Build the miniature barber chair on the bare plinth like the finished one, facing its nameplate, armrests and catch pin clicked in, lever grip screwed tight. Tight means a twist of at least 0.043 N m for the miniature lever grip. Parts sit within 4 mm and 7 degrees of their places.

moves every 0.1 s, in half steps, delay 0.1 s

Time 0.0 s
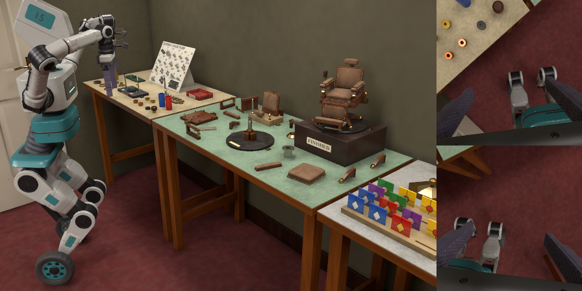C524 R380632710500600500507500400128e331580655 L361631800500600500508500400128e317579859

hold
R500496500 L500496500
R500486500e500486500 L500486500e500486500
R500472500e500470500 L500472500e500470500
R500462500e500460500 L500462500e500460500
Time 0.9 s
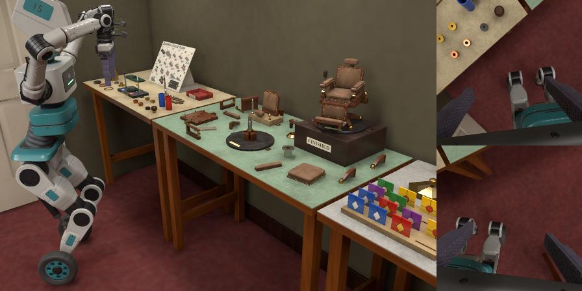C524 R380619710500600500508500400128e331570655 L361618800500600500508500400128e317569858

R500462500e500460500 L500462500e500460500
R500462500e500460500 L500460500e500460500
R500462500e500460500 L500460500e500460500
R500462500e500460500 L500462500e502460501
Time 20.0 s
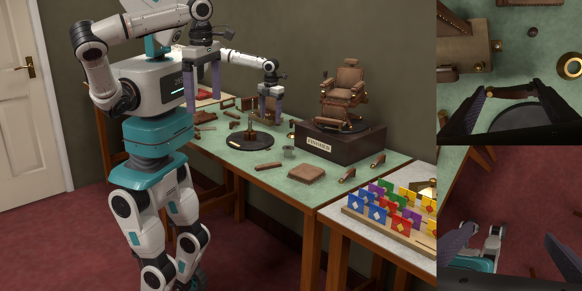C524 R493596538500600500449500414128e421545520 L562682723500600500566501425086e494600753

L497534492
L500512497
hold
L499512504498500499490
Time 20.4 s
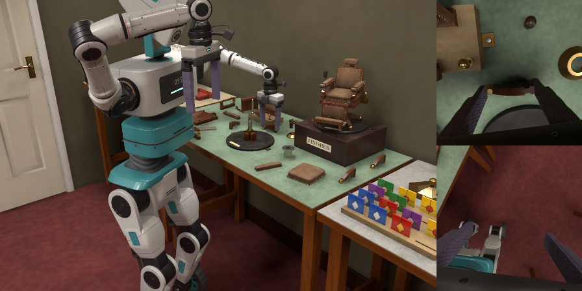C524 R492596538500600500449500414128e421544520 L562687720500600501566501425081e497600752

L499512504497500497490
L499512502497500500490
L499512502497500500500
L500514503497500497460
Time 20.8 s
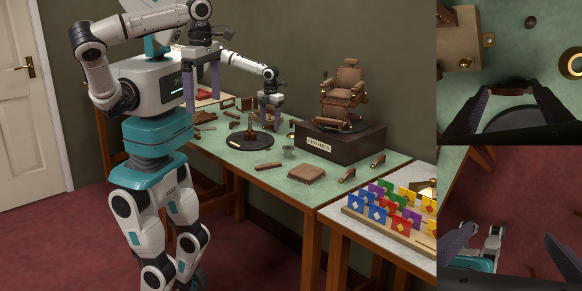C524 R492596538500600500449500414128e421544520 L562687721499600501566502425076e497600752

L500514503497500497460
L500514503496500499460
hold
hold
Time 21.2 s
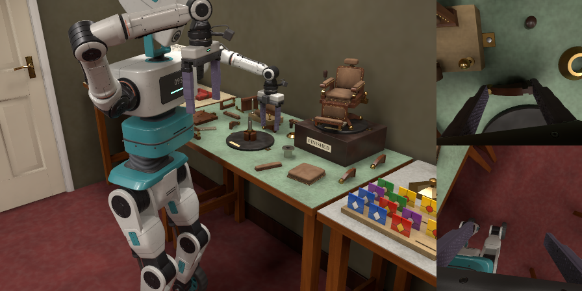C524 R492596538500600500449500414128e421545520 L562687721499600501566502425076e498600752

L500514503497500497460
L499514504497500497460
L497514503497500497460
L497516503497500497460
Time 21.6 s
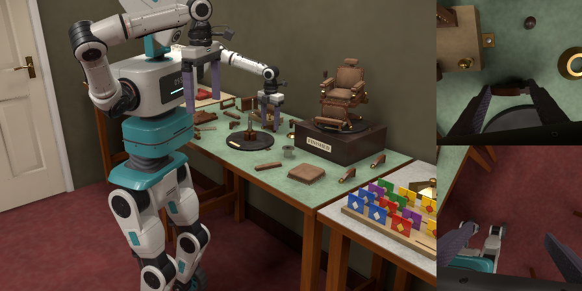C524 R493596537500600500449500414128e421545520 L562687720499600501566501425066e497600752

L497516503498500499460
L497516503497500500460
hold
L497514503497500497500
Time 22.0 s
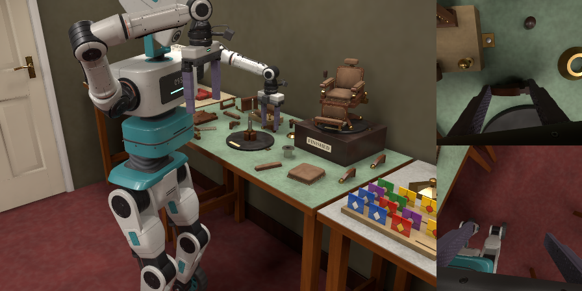C524 R493596538500600500449500414128e421545520 L562687720499600501566502425066e498600752

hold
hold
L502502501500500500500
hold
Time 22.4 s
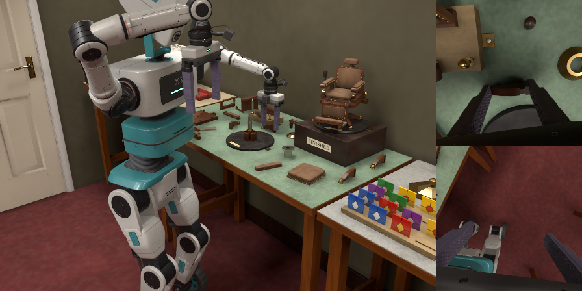C524 R493596538500600500449500414128e421545520 L562687720499600501566502425065e497600752

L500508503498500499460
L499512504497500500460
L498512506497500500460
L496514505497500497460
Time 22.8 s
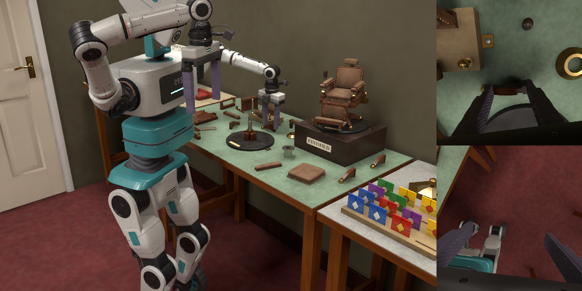C524 R493596538500600500449500414128e421545520 L562685720498600502566503425057e499600752

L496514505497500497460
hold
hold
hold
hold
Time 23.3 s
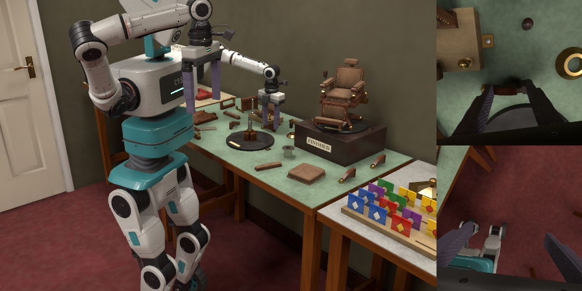C524 R493596538500600500449500414128e421544520 L562685720499600502566503425057e498600752

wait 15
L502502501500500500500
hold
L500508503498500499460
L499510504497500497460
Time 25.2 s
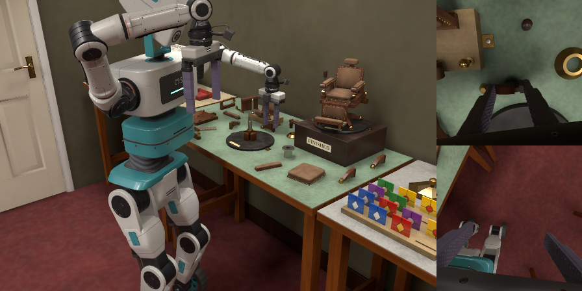C524 R493596538500600500450500414128e421545520 L563684720498600504566504425048e499600752

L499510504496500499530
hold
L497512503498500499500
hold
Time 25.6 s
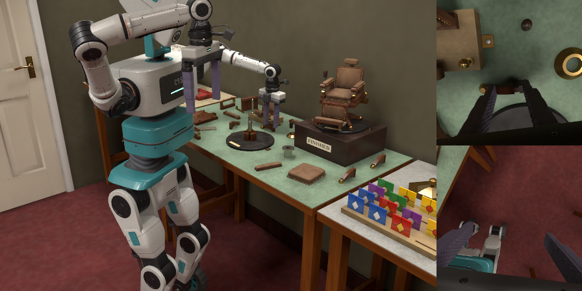C524 R493596538500600500449500414128e421545520 L562684720497600503566504425055e499600752

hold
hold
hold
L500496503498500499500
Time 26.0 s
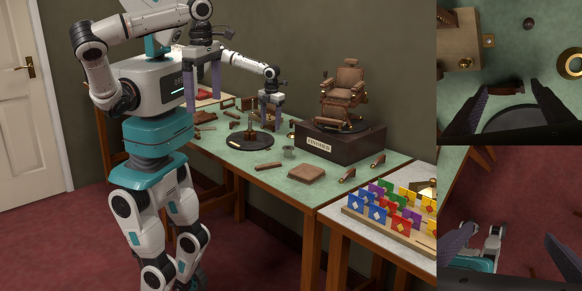C524 R493596538500600500449500414128e421544520 L562686720498600503566503425078e498600752

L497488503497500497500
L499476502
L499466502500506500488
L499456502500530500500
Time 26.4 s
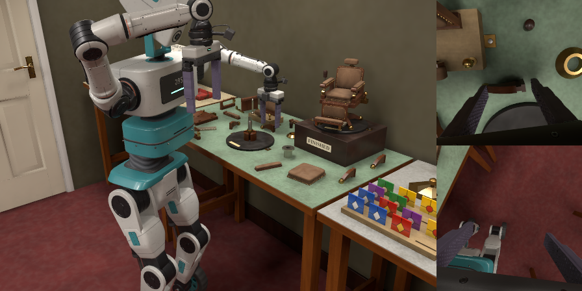C524 R493596538500600500450500414128e421544520 L562683721500600501566501425078e496600753

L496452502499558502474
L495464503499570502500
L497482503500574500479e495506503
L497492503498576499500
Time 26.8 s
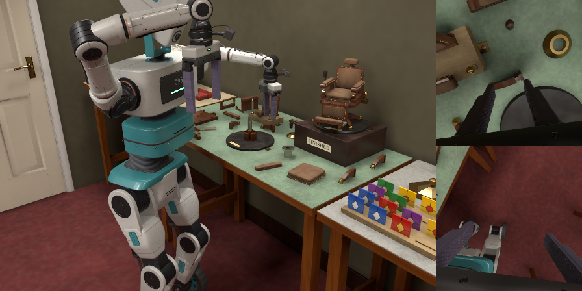C524 R493596538500600500449500414128e421544520 L561673721500600500535500406052e494599753

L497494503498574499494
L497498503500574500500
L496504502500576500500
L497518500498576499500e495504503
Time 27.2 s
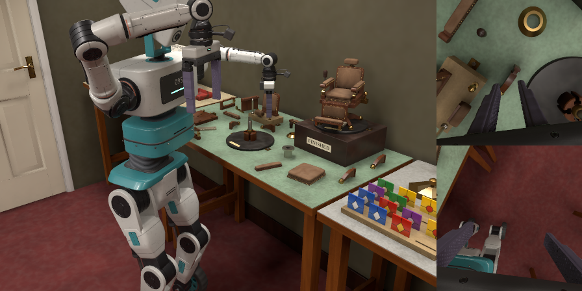C524 R493596538500600500449500414128e421545520 L561672722500600499479499402032e493600753

L497530503500572497500e496506502
L499532502500558497500e497502500
L499528502500542500500
L499516502500522500500
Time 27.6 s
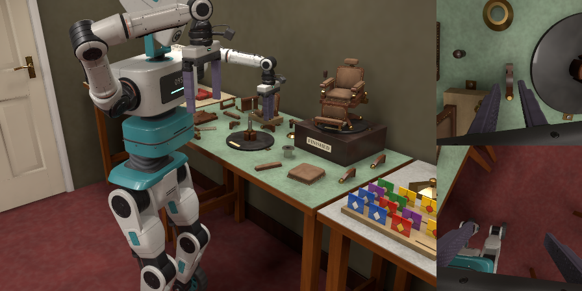C524 R493596538500600500449500414128e421545520 L560677722501600498433499426032e492600754

L500506500
hold
L500500500500500500500
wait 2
L501506498503500500500
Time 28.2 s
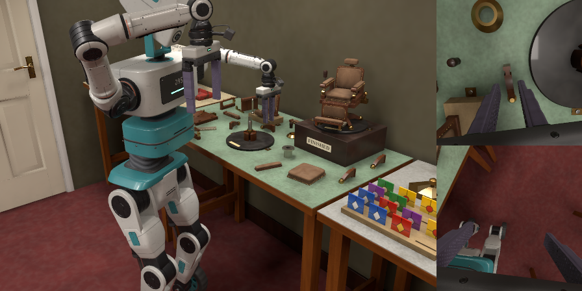C524 R493596538500600500449500414128e421545520 L560679722501600498426499433032e492600754

L503514497504500501500
L500526497
L500534500
L500530500
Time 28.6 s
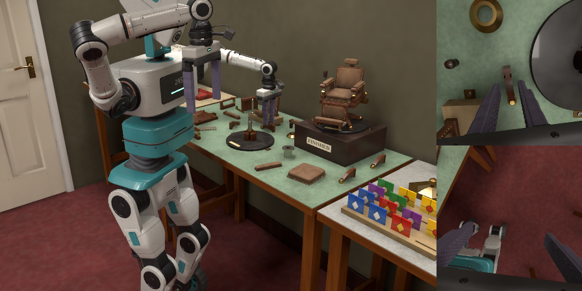C524 R493596538500600500449500414128e421545520 L560683722500600500426500433032e494600753

L500522500
L500514500
L500506500
hold
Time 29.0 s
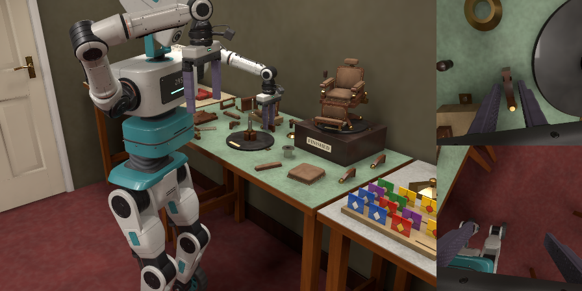C524 R493596538500600500449500414128e421545520 L560688722500600500426500433032e495600753

hold
L501500498500498500468
hold
L500500500
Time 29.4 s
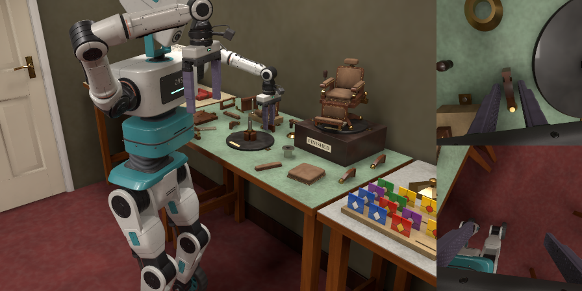C524 R493596538500600500449500414128e421545520 L561688722500600500427500432032e495600753

hold
hold
hold
hold
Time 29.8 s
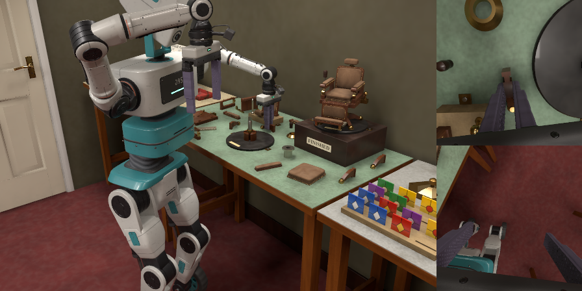C524 R493596538500600500449500414128e421545520 L560688722500600500427500432013e495600753

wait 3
L500486500
L497468497500504500500
L485442487500518500500
L470422477500532500500e471504506
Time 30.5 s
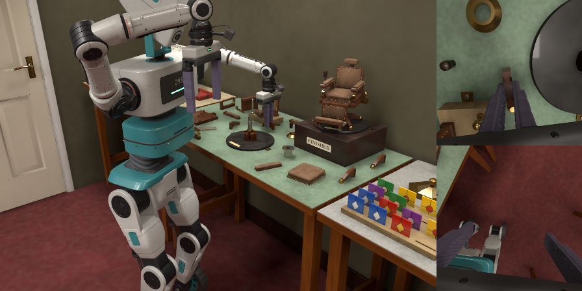C524 R493596538500600500449500414128e421545520 L560683721500600500425500434013e494599753

L457416468502546501500e471510506
L451422462502556501500
L447428457500560503500
L444432454500562503500
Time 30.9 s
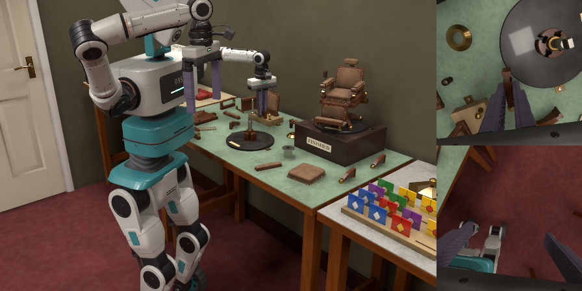C524 R493596538500600500450500414128e421544520 L550665714501600501406501466013e487600754

L440448453500566503500
L442472454499566502500
L464518468499542502500e490504502
L488558489e493504502
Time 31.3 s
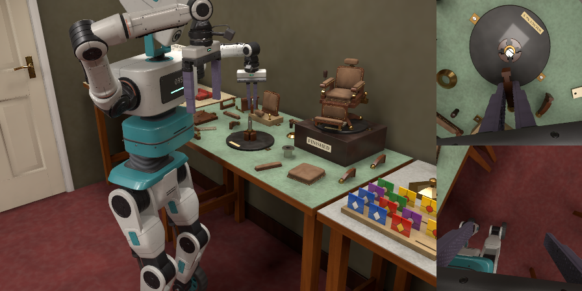C524 R493596538500600500449500414128e421544520 L538656704501600501401501512013e484600755

L498570499e493500502
L500560500e496496502
L500544500
L500530500
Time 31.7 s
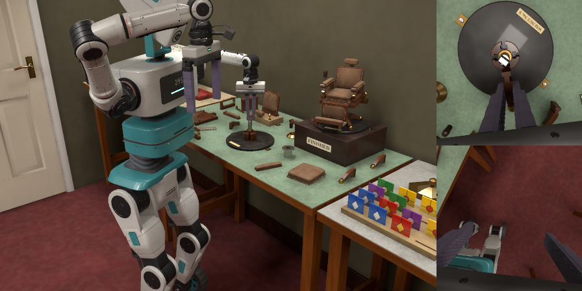C524 R493596538500600500450500414128e421545520 L537670704499600500401499514013e483600755

L500516500
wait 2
L500500500
L501504496500502500500
L502508494
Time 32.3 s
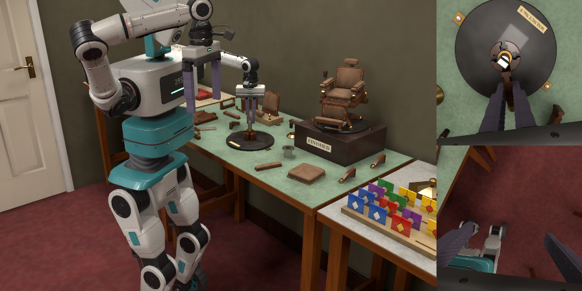C524 R493596538500600500449500414128e421545520 L538673704500600500401500514013e483600755

L501508496500502500500
L500510497
L500510500
L500510500
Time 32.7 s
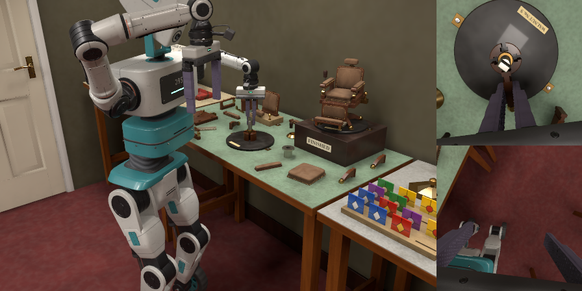C524 R493596538500600500449500414128e421545520 L538675703500600500401500515013e484600755

L500512500
L500512500
L500510500
L500510500
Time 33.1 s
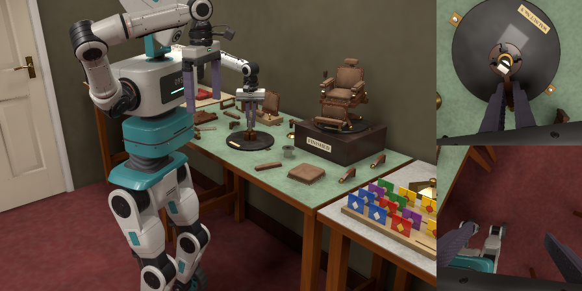C524 R493596538500600500449500414128e421545520 L538678703500600500401500515013e485599755

L500510500
L500510500
L500512500
L500512500
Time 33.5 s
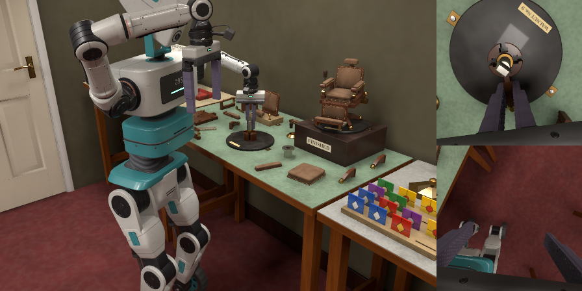C524 R493596538500600500449500414128e421545520 L538680703500600500401500515013e485599755

L500510500
L500510500
L500510500
L500512500
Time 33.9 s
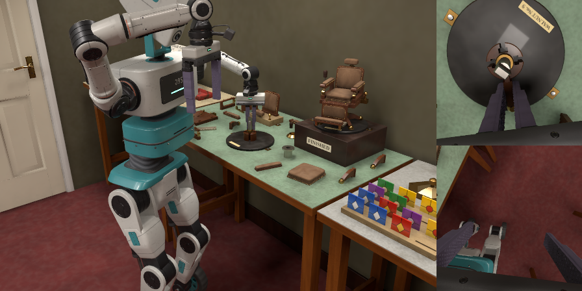C524 R493596538500600500449500414128e421545520 L538683703500600500401500515013e486599755

L500512500e503506500
L500510500
hold
hold
